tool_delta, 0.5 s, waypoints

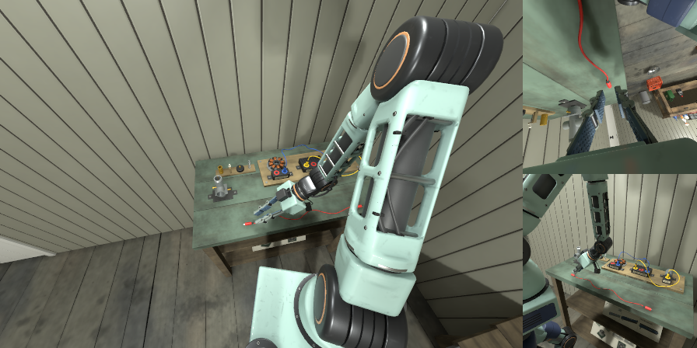R -5 621 303, -70 71 -11, 16 0 -99, 25. Base. Camera 682, 0 77 64, 100 0 0

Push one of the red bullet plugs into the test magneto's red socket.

R500500527500500500500 B500500500
